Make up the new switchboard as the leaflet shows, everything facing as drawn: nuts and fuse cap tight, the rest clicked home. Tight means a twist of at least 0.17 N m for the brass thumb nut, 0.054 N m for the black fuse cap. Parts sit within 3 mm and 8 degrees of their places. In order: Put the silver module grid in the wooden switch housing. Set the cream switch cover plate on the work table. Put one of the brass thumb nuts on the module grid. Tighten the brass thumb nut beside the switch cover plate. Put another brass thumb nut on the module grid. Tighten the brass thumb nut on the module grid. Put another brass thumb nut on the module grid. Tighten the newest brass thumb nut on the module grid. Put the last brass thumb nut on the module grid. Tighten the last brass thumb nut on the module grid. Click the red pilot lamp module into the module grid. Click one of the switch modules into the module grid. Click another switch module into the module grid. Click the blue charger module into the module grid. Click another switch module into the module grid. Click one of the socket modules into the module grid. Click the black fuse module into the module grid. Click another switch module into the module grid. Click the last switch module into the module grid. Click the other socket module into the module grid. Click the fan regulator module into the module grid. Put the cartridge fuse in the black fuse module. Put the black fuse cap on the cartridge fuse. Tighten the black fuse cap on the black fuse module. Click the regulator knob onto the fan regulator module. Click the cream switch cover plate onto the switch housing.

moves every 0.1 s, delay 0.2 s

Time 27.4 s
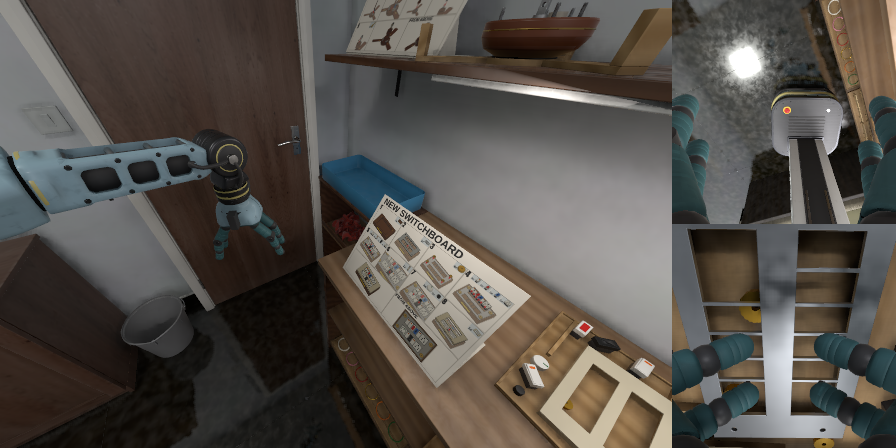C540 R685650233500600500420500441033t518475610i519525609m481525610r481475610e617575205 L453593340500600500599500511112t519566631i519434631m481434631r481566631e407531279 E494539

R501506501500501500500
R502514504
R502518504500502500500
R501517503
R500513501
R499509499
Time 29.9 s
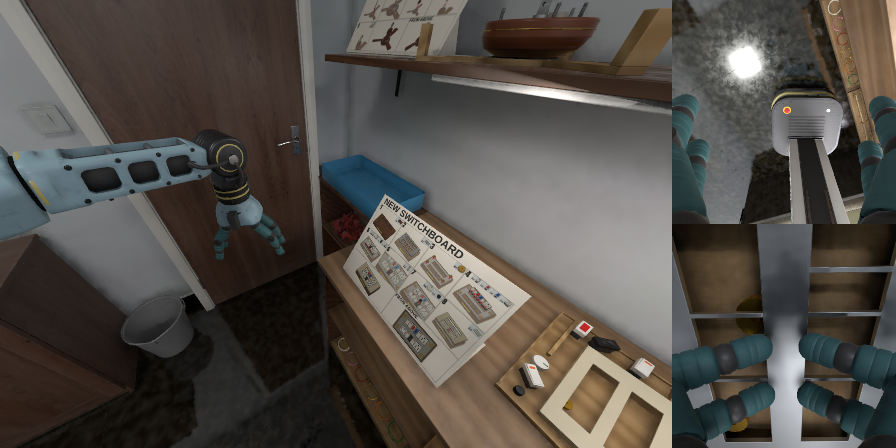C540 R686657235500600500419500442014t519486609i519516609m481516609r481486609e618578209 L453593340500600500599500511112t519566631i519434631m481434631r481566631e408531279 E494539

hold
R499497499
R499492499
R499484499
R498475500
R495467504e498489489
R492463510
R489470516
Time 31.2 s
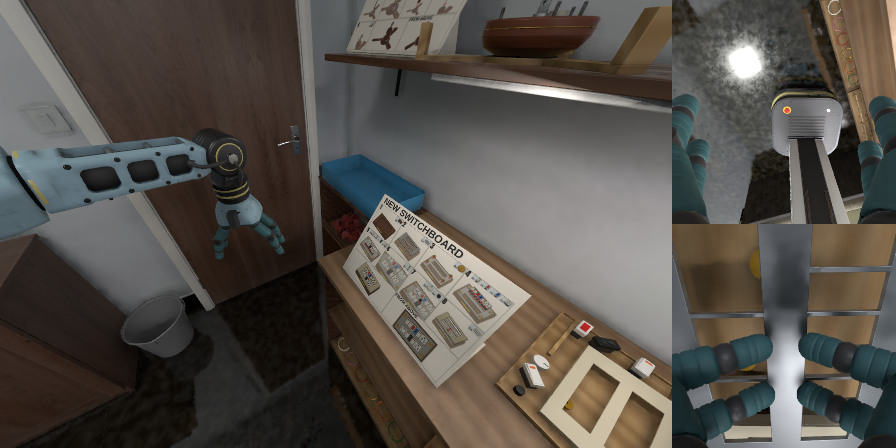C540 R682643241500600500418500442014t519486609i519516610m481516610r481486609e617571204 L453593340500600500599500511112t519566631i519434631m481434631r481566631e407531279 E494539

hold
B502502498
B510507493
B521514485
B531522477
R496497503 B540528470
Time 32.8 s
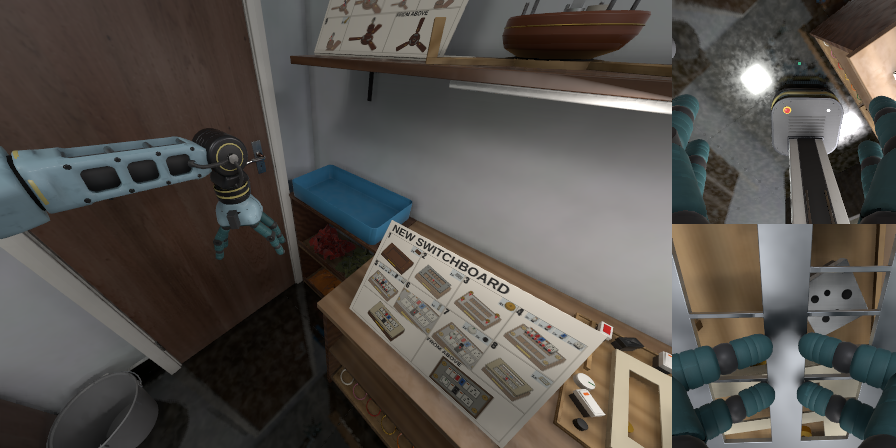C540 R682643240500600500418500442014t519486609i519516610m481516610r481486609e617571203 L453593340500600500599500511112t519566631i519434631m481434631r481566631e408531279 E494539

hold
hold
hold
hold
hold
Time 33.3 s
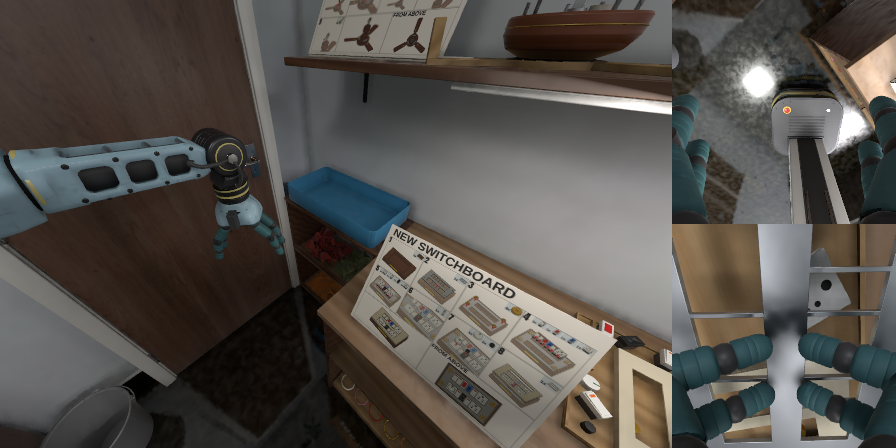C540 R682643241500600500418500442014t519486609i519516610m481516610r481486609e616572204 L453592340500600500599500511112t519566631i519434631m481434631r481566631e407531279 E494539

hold
hold
hold
hold
hold
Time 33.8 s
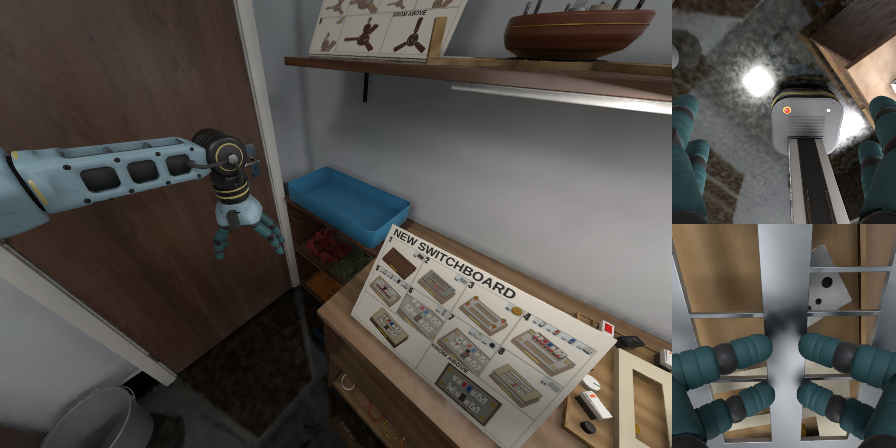C540 R682643241500600500418500442014t519486609i519516610m481516610r481486609e617571203 L453593340500600500599500511112t519566631i519434631m481434631r481566631e407531279 E494539

E497500
E480503
Rr500511493 E450507
E415512
E386516
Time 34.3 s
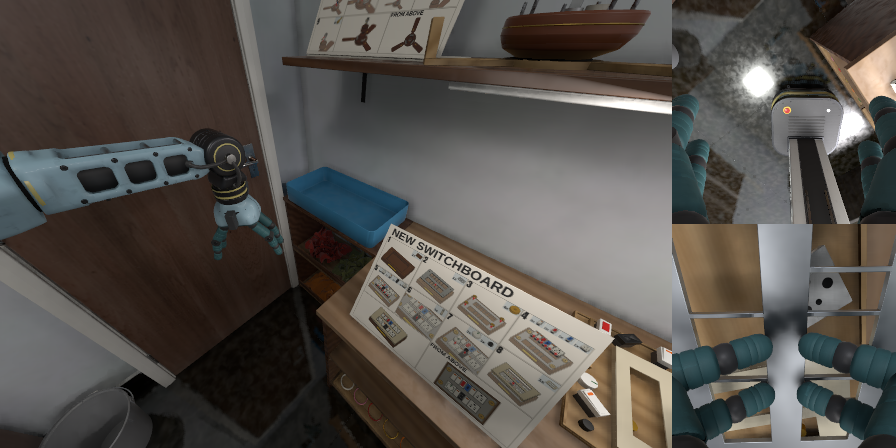C540 R682643244500600500419500441014t519486609i519516610m481516610r481486609e617571205 L451593339500600500599500512112t519566631i519434631m481434631r481566631e406531277 E493539

E370518
E371518
E388515
E421511
hold
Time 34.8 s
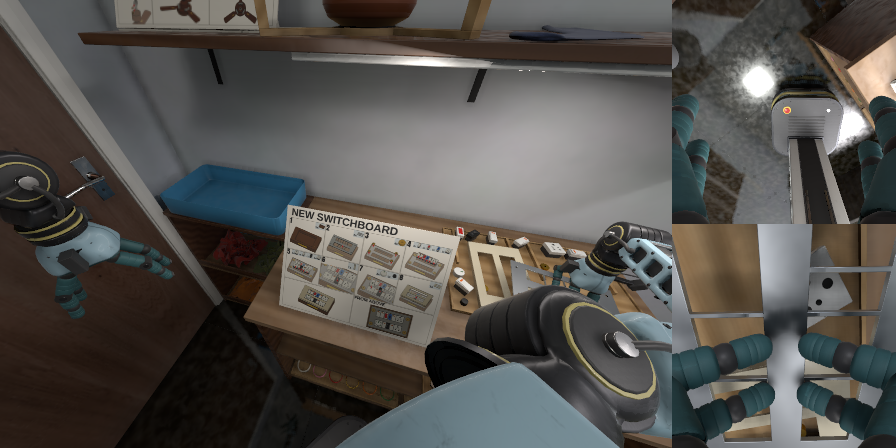C544 R647641336500600500462500408014t519486609i519516610m481516610r481486610e611570269 L400591298500600500578500562112t519566631i519434631m481434631r481566631e394529221 E461544

hold
hold
hold
hold
hold
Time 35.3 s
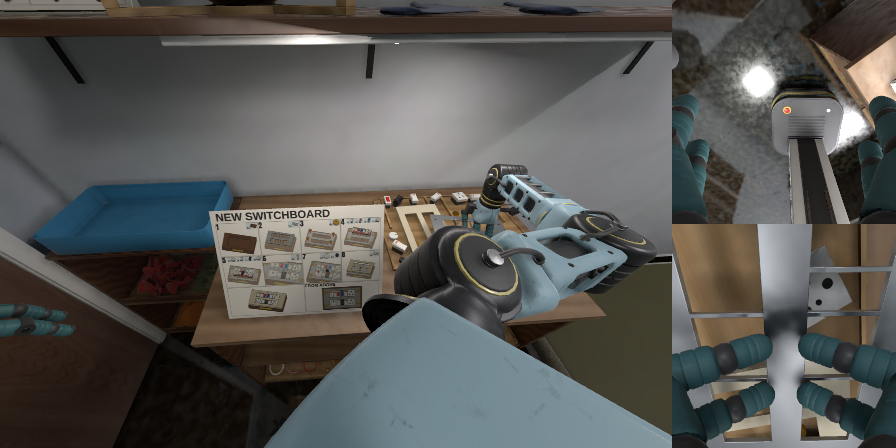C546 R612640371500600500488500401014t519486609i519516610m481516610r481486610e596569298 L385590268500600500559500581112t519566631i519434631m481434631r481566631e400529193 E446546

hold
R496498499500494500500
R492497501500486500500
R485496502500476500500
R480496504500468500500
R476495505500460500500e499499503
R474495506500455500500
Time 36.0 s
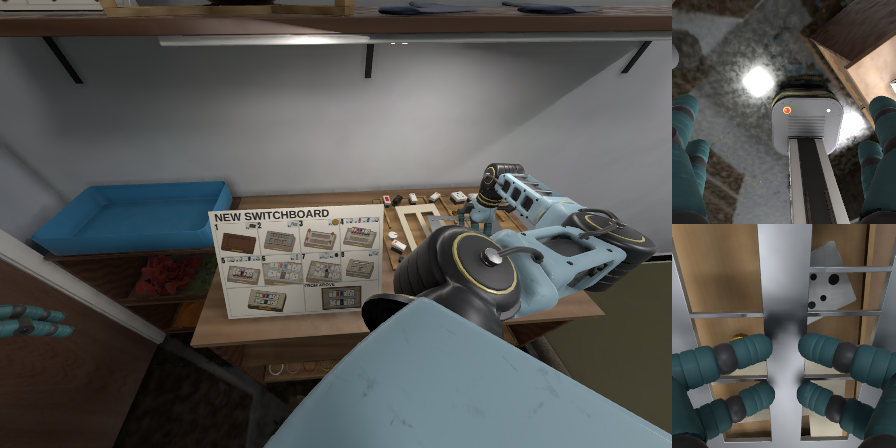C546 R610640372500600500500500400014t519486609i519516610m481516610r481486610e596568298 L385590268500600500559500581112t519566631i519434631m481434631r481566631e400529193 E446546

R473495507500451501500
R473495507500450500500
R474494508500449500500e498496509
R474494509500449500500e497497509
R475494510500449501500e496498511
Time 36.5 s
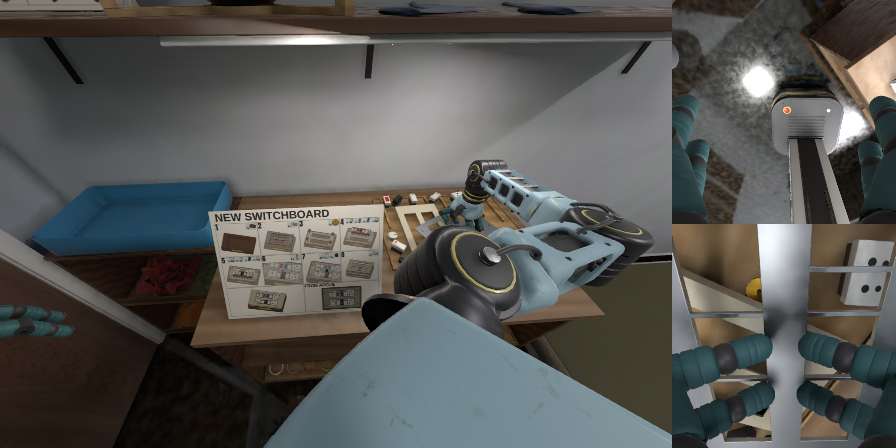C546 R599639375500600500563499422014t519486609i519516610m481516610r481486610e596566301 L385590268500600500559500581112t519566631i519434631m481434631r481566631e400529193 E446546

R475494511500449501500e495498514
R476495512500449500500e494498515
R477494513500449500500e493498517
R477494514500450500500e492497519
R477494515500450500500e491497520
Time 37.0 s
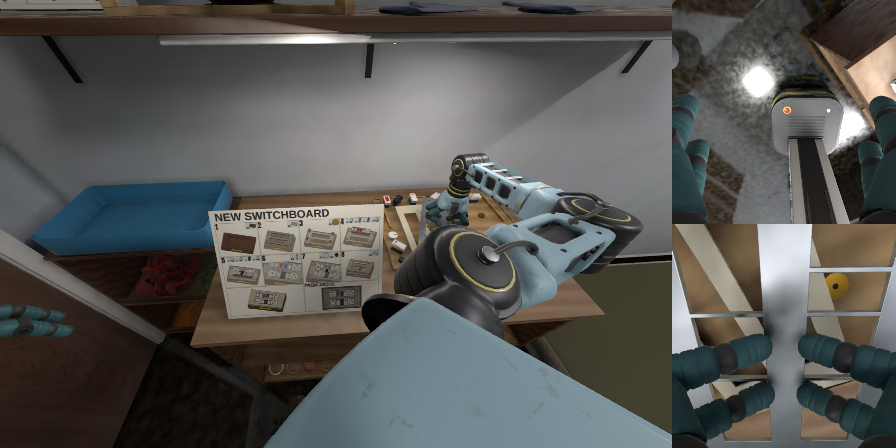C546 R590637379500600500597500475014t519486609i519516610m481516610r481486610e594565304 L385590268500600500559500581112t519566631i519434631m481434631r481566631e400529193 E446546

R476494517500450500500e490496520
R476494518500449500500e489495520
R475494519500449501500e487495523
R472494519500449501500e486496522
R462492518500450500500e484496524
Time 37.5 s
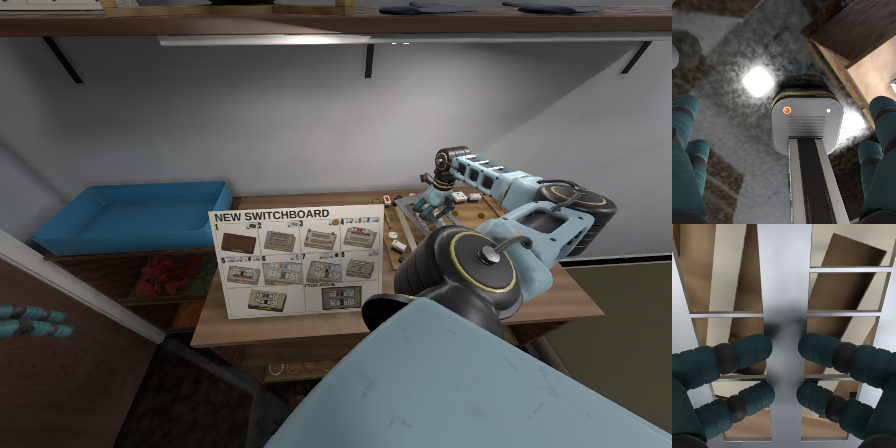C546 R581635386501600500590499543014t519486609i519516610m481516610r481486610e591564312 L385590268500600500559500581112t519566631i519434631m481434631r481566631e400529193 E446546

R450490517501452500500e482494526
R436487512501459500500e481495525
R427486507501467500500
R421485502500473500500
R419485500500477500500
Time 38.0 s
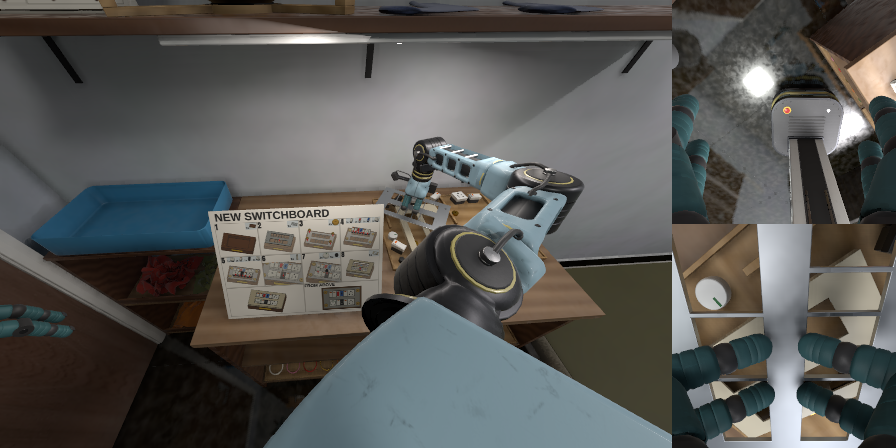C546 R565633394501600500543500590014t519486609i519516610m481516610r481486610e585562321 L385590268500600500559500581112t519566631i519434631m481434631r481566631e400528193 E446546

R418485499500479501500
R418485499500480501500
R418486497500482501500
R417487495500485501500
R417490491501489500500
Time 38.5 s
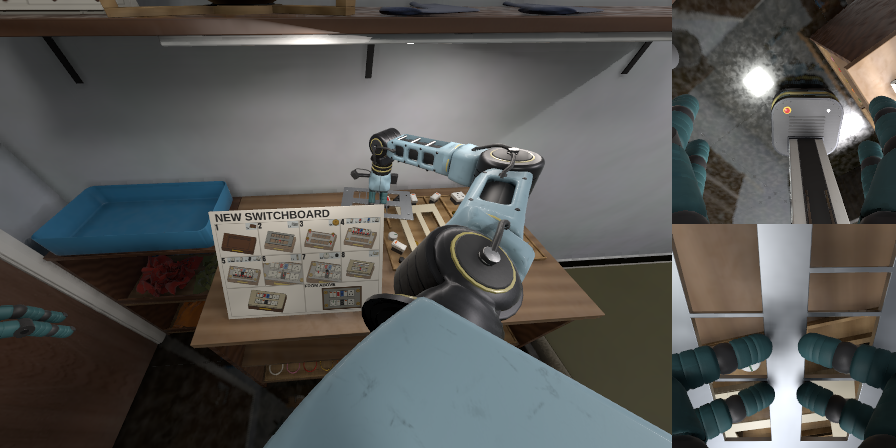C546 R533628395501600500511500599014t519486609i519516610m481516610r481486610e575558332 L385590268500600500559500581112t519566631i519434631m481434631r481566631e400529192 E446546

R417493489501493501500
R417495486e444489521
R417497485e442489518
R418497484e438491515
R420496485501500501500e435494511
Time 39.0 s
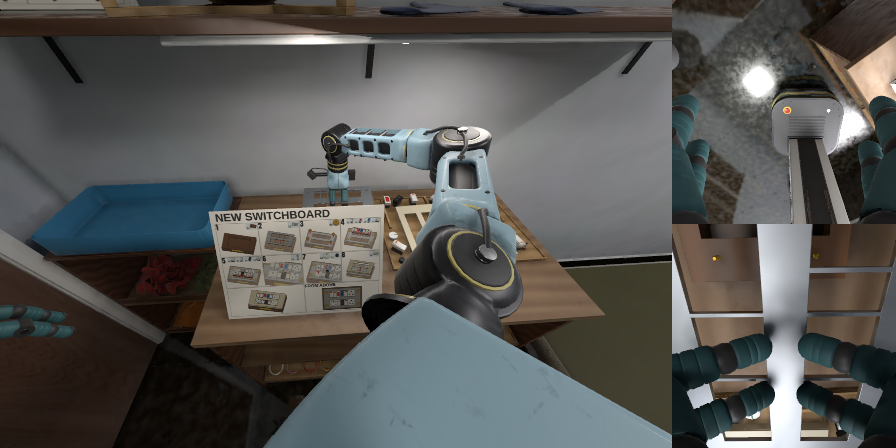C546 R500625392501600501495499600014t519486609i519516610m481516610r481486610e556554342 L385590268500600500559500581112t519566631i519434631m481434631r481566631e400528192 E446546

R426498485e437496506
R436501487
R454507490
R473513494
R488512497
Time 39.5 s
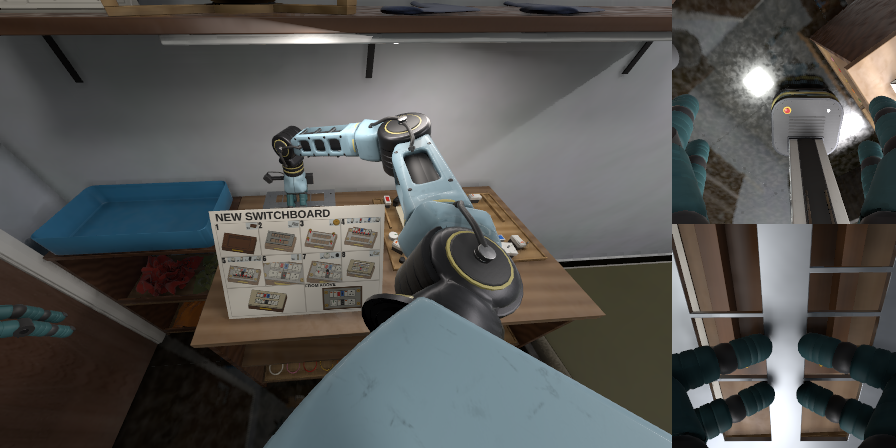C546 R470625387501600501495499600014t519486609i519516610m481516610r481486610e533551346 L385590268500600500559500581112t519566631i519434631m481434631r481566631e401528192 E446546

hold
hold
hold
R500498498
hold
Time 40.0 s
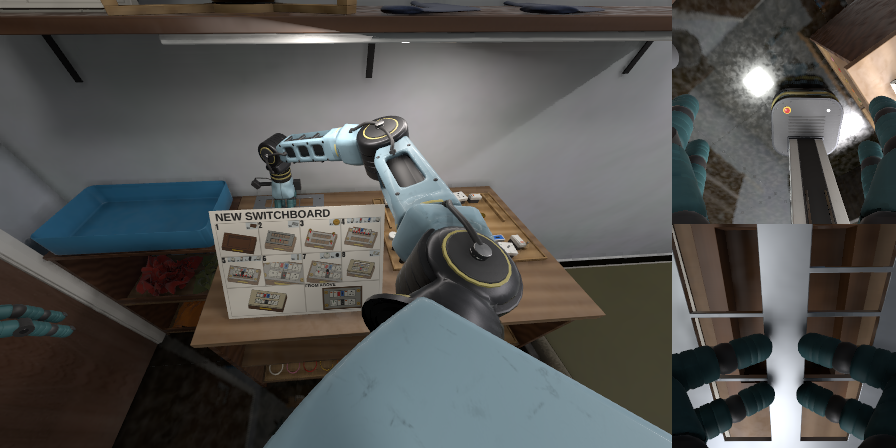C546 R462629386500600501495499600014t519486609i519516610m481516610r481486610e526553346 L385590268500600500559500581112t519566631i519434631m481434631r481566631e401528192 E446546

R501502499500499500500
R504509501499499500500
R505517501
R504524501499499500500
R502528500
R501529499
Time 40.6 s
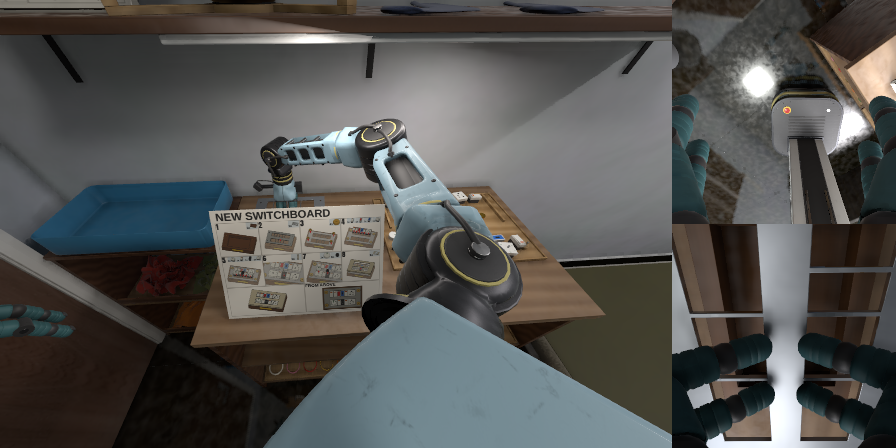C546 R463632387500600500494500600014t519486609i519516610m481516610r481486610e525554346 L385590268500600500559500581112t519566631i519434631m481434631r481566631e401528192 E446546

R500526498
R500520498
R501513498
hold
hold
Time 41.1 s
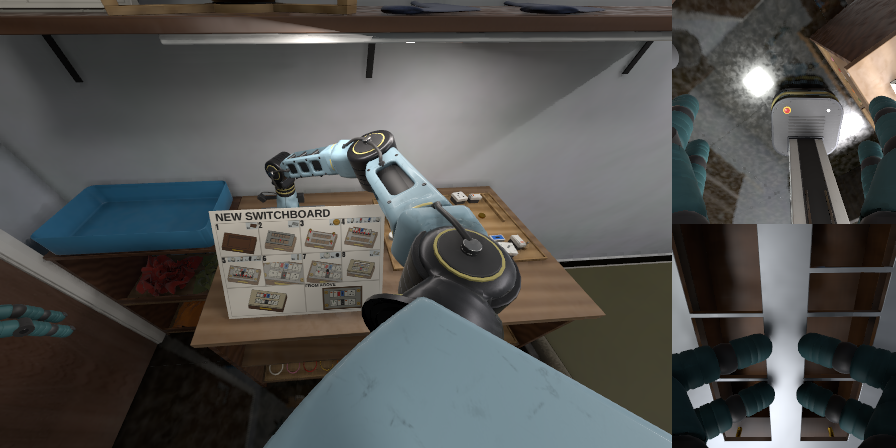C546 R463643387500600500494500600014t519486609i519516610m481516610r481486610e522559346 L385590268500600500559500581112t519566631i519434631m481434631r481566631e401528192 E446546

hold
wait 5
R501500498
R501502498500501500500
R501503499
R501504499
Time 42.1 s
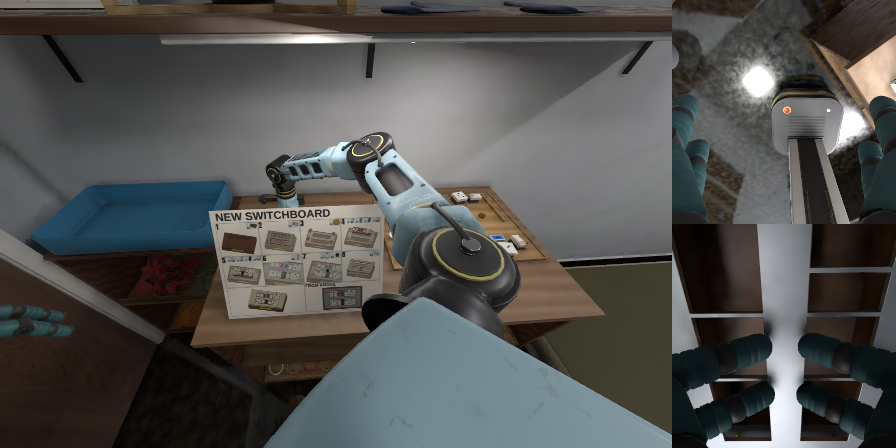C546 R464645387500600500494500600014t519486609i519516610m481516610r481486610e522560345 L385590268500600500559500581112t519566631i519434631m481434631r481566631e401528192 E446546

R501504499
R501506499i500487490r500510494
R501508499
R501510499
hold
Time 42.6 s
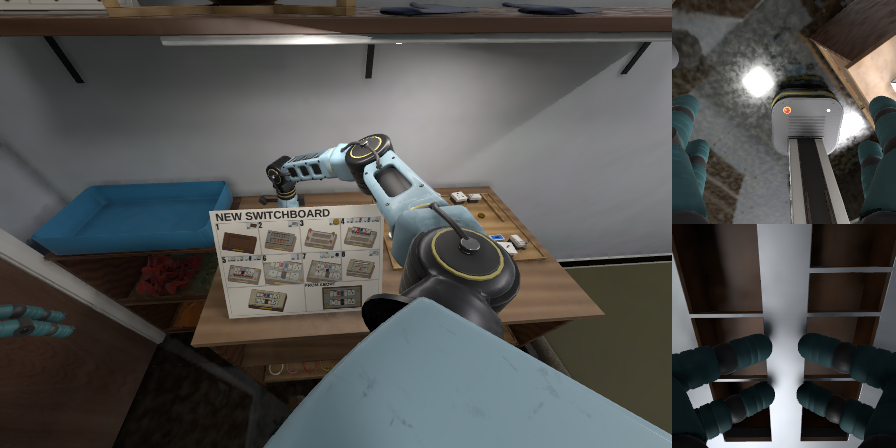C546 R463645388500600500494500600014t519486609i519516610m481516609r481486610e521561346 L385590268500600500559500581112t519566631i519434631m481434631r481566631e401528193 E446546

R501510499i500487492m500487492r500511492
R501510499500500499500
hold
hold
R501506499
R501502499
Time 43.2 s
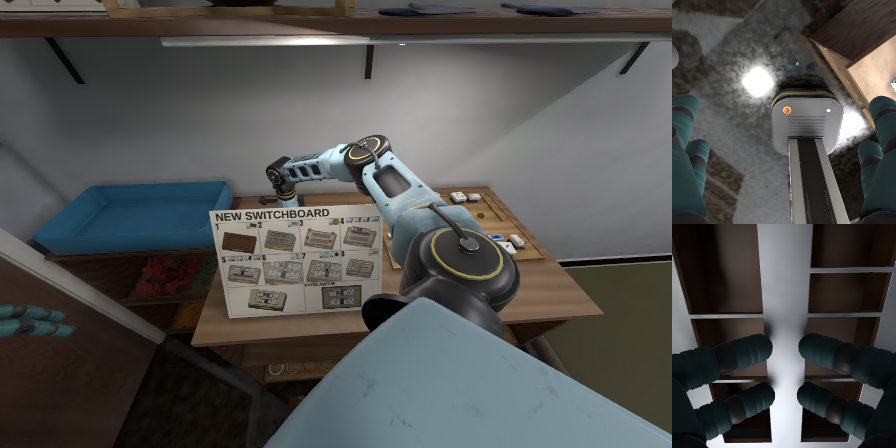C546 R463646388500600500494500600014t519486609i519516609m481516609r481486609e520561347 L385590268500600500558500581112t519566631i519434631m481434631r481566631e400529194 E446546

R501498499
R501494499
R501485499
R501475498
R501465498
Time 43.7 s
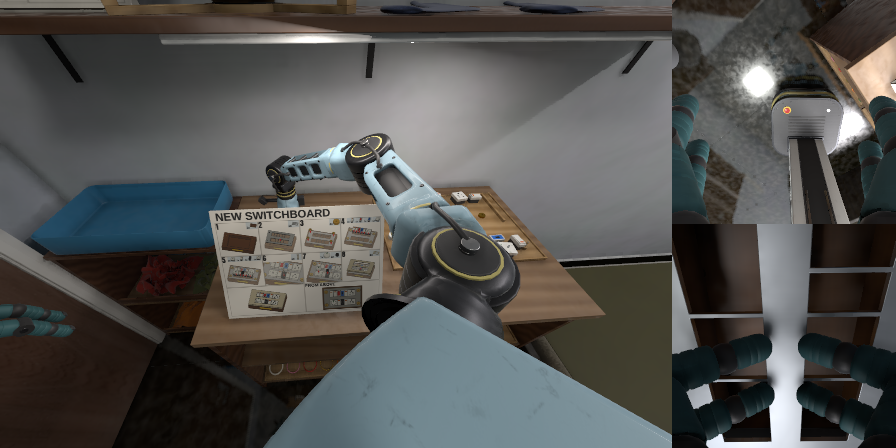C546 R463645387500600500494500600014t519486609i519516610m481516609r481486609e521560345 L385590268500600500559500581112t519566631i519434631m481434631r481566631e401528193 E446546

R501460497
R501461498
R501467498
R501478499
R500487499
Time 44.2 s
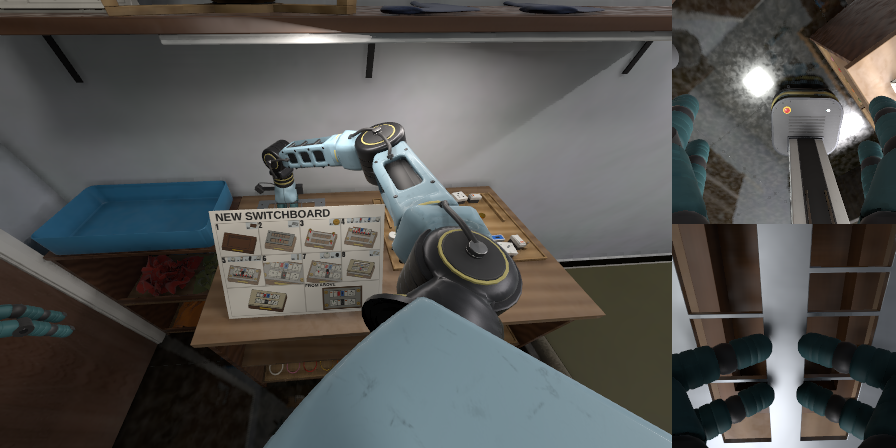C546 R464632387500600500494500600014t519486609i519516610m481516610r481486609e525555346 L385590268500600500559500581112t519566631i519434631m481434631r481566631e401528192 E446546

Re495495499
R500497498
hold
hold
hold
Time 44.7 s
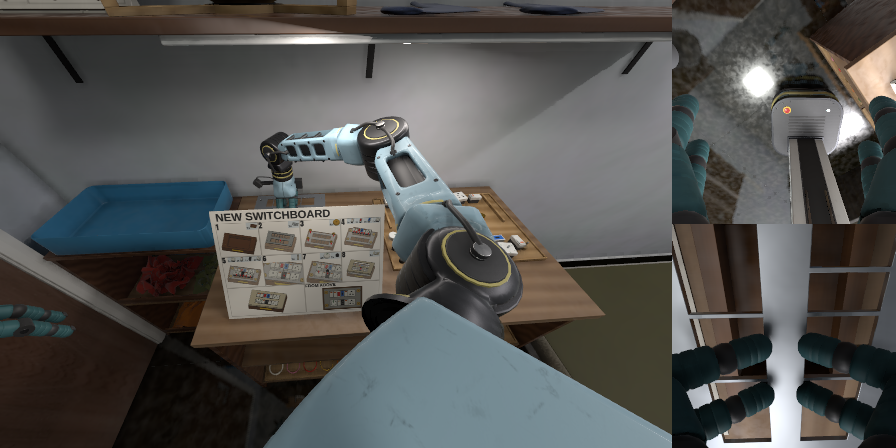C546 R464629387500600500494500600014t519486609i519516610m481516610r481486609e526553346 L385590268500600500559500581112t519566631i519434631m481434631r481566631e401528192 E446546

R500506498502500500500
R500514499503500500500
R500523498
R500528499
R501529498
R501529499
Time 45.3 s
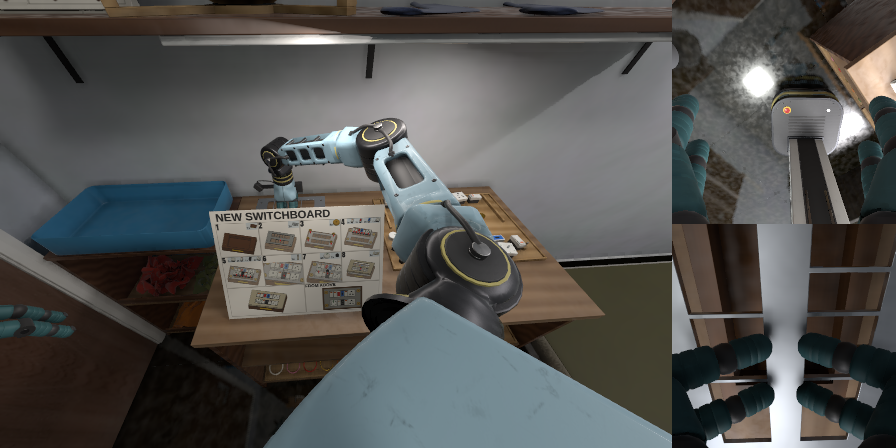C546 R463632387501600502494498600014t519486609i519516610m481516610r481486609e525554346 L385590268500600500559500581112t519566631i519434631m481434631r481566631e401528192 E446546

R501524498
R501517498
R501509498
hold
hold
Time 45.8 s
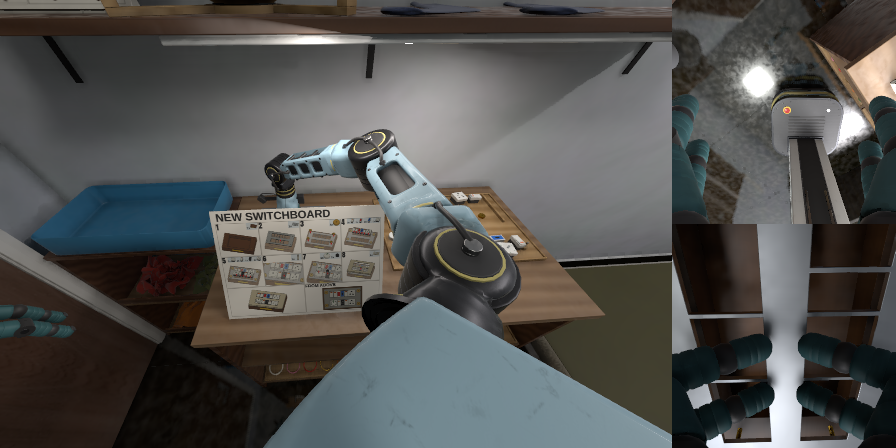C546 R464644387501600502494498600014t519486609i519516610m481516610r481486609e522559346 L385590268500600500559500581112t519566631i519434631m481434631r481566631e401528192 E446546

R500499499
hold
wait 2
R500500498501500501500
R500501498
R501503498
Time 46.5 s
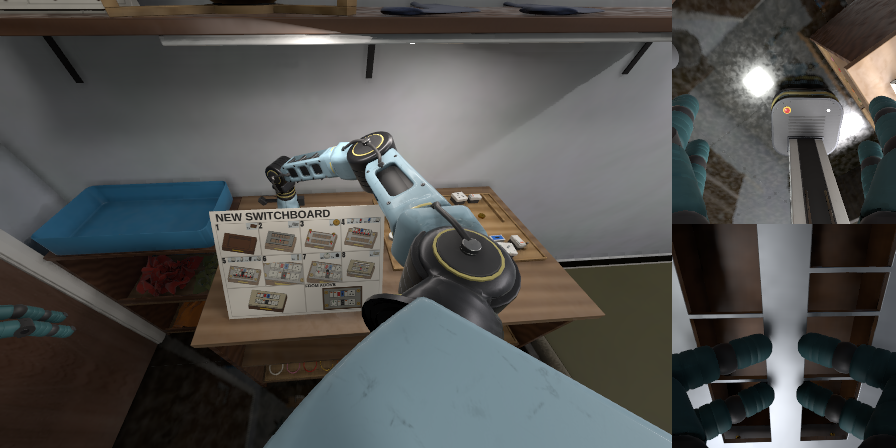C546 R464645387500600502494498600014t519486609i519516610m481516610r481486609e522560346 L385590268500600500559500581112t519566631i519434631m481434631r481566631e401528192 E446546

R501503498
R501504498
R501506499i500487490m500487490
R501505499
R501504499
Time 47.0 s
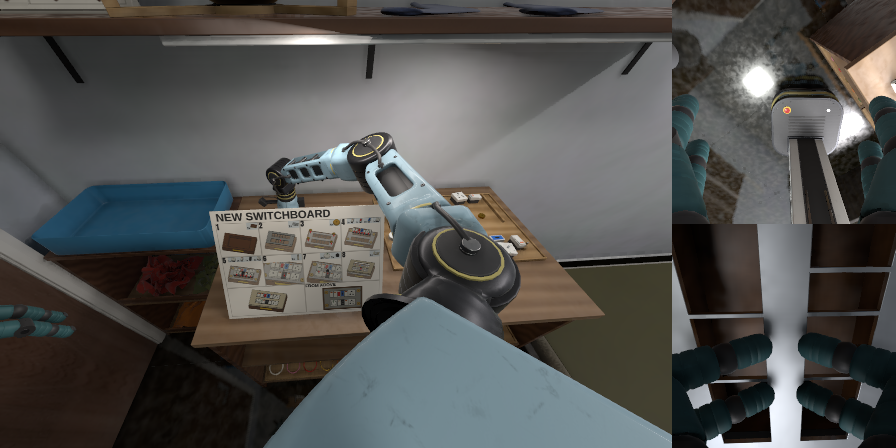C546 R463646387500600503494497600014t519486609i519516610m481516610r481486609e522560346 L385590268500600500559500581112t519566631i519434631m481434631r481566631e401528193 E446546

R501502498
hold
hold
hold
R501499499t500504498i500493496m500493496r500506497
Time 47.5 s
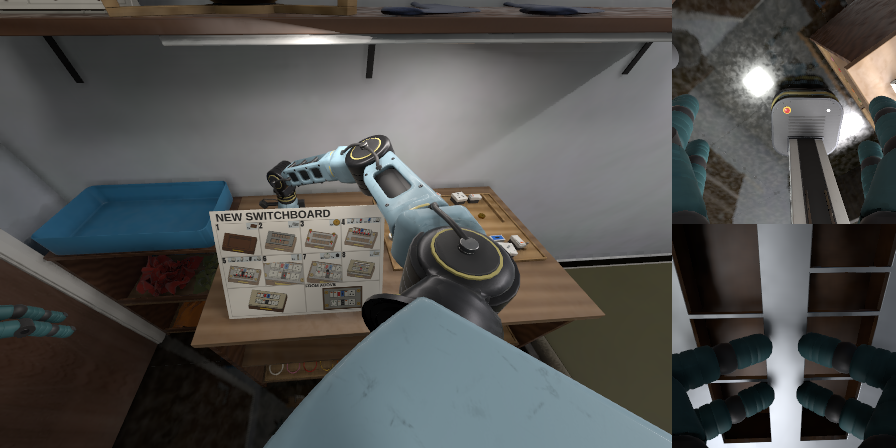C546 R463649387500600503494497600014t519486609i519516610m481516610r481486609e521561345 L385590268500600500559500581112t519566631i519434631m481434631r481566631e401528192 E446546

Rt500500501i500499500m500500499r500499500
Rt500498500i500502500m500502500r500498500
Rt500495500i500505500m500505500r500495500
Rt500489500i500511500m500510500r500489500
Ri500508500m500508500r500491500
Rt500494500
R501499498
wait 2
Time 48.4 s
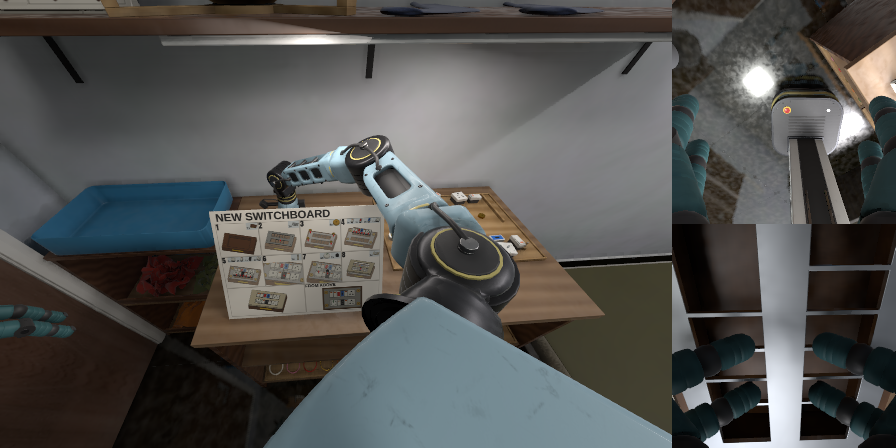C546 R463649387500600503494497600033t519475609i519525610m481525610r481476609e521561345 L385590268500600500559500581112t519566631i519434631m481434631r481566631e401528192 E446546

Ri500500499
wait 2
R502489499
R506479499500502500500
R521473499500507500500
R539474499500514501500
R558482500500520501500
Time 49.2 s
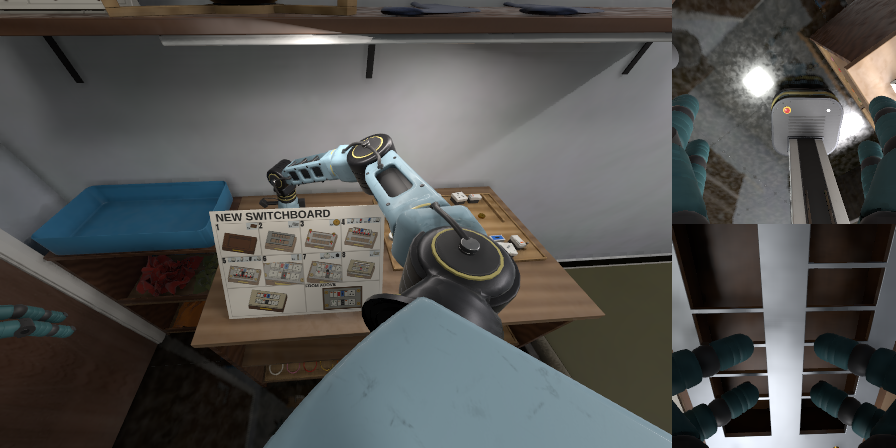C546 R464645387500600503495497600034t519475609i519525609m481525610r481475609e525559346 L385590268500600500559500581112t519566631i519434631m481434631r481566631e401528192 E446546

R571489501500525501500
R579495501500528500500
R582497501499530500500
R583498501499530500500
R583498501499530500500
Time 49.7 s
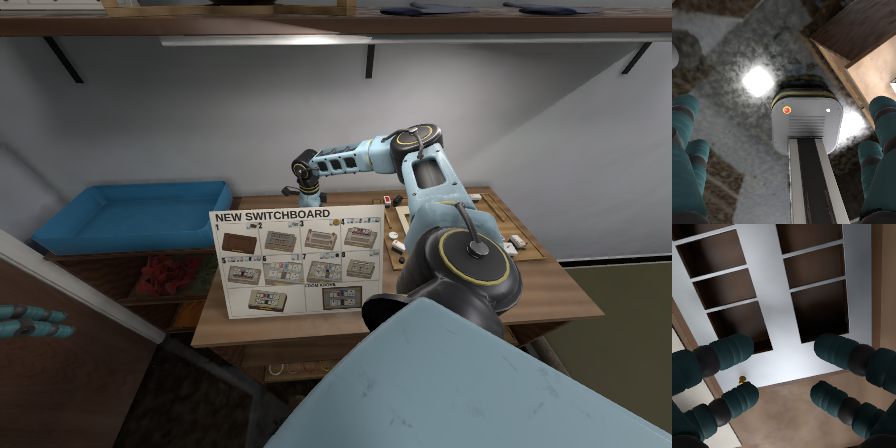C546 R485639388499600504520496598034t519475609i519525609m481525610r481475609e545556346 L385590268500600500559500581112t519566631i519434631m481434631r481566631e401528192 E446546

R583498502500530500500
R583498502500531500500
R582498502500531500500e545508469
R581498502500531500500e540510469
R580498502500530500500e536510468
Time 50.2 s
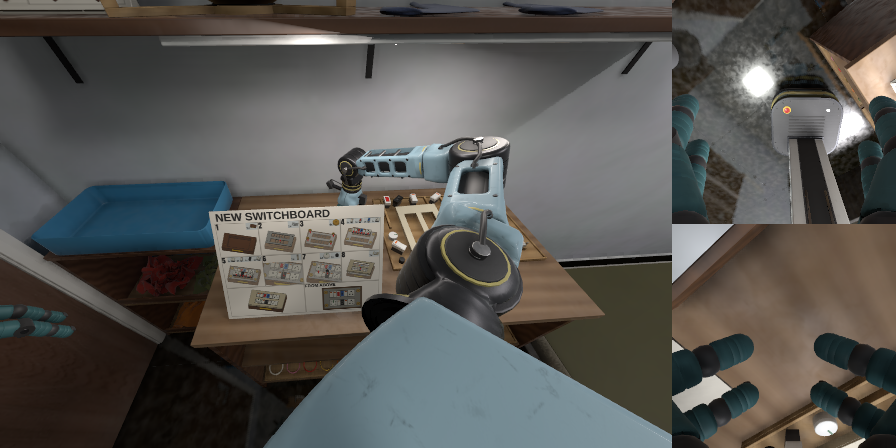C546 R517639389500600504558497582034t519475609i519525609m481525610r481475609e569557336 L385590268500600500559500581112t519566631i519434631m481434631r481566631e400528193 E446546

R580499502500530499500e530507470
R580499502500530499500e525507472
R580498503501530499500
R579498504501529499500
R578499504501529499500
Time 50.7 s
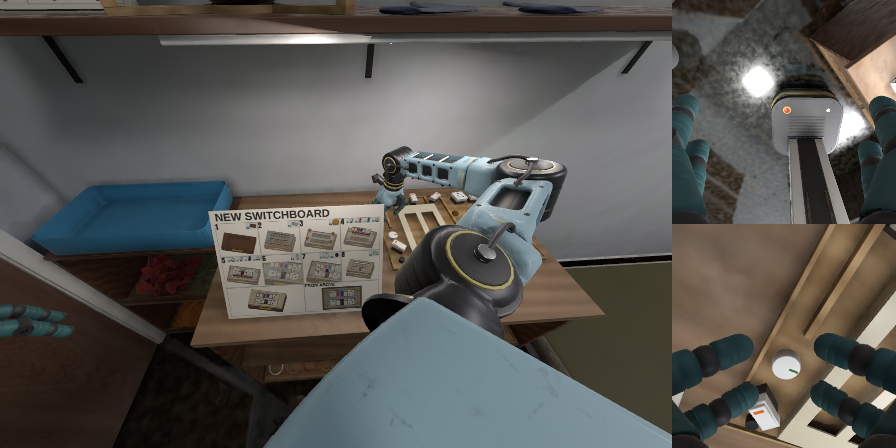C546 R549638390501600504586498551034t519475609i519525609m481525610r481475609e583561324 L385590268500600500559500581112t519566631i519434631m481434631r481566631e400528193 E446546

R570502504500526499500
R559507503500522500500
R539514502501515499500
R521518501501508499500e497507503
R508515500e497506503
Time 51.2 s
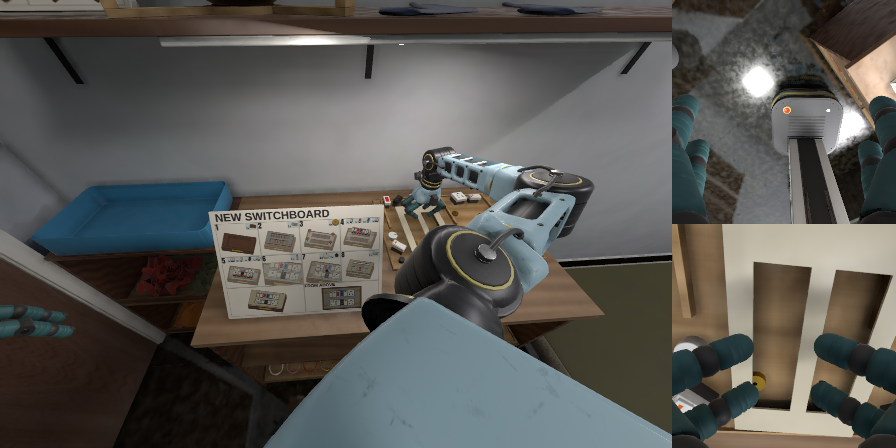C546 R578639392502600503599498515034t519475609i519525609m481525610r481475609e588562318 L385590268500600500559500581112t519566631i519434631m481434631r481566631e400529193 E446546

hold
hold
hold
hold
hold
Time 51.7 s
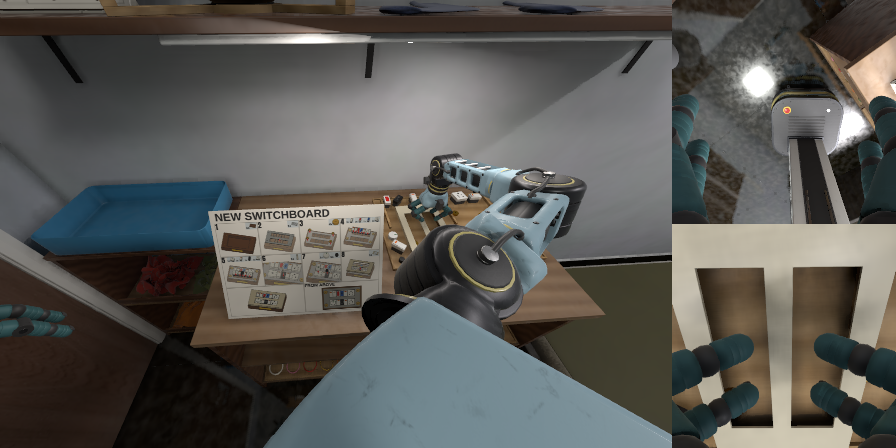C546 R583644393503600504600497508034t519475609i519525609m481525610r481475609e587563318 L385590268500600500559500581112t519566631i519434631m481434631r481566631e400528193 E446546

hold
R499500499
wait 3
R499508498
R499516497
R499519497
R500517498500500500500
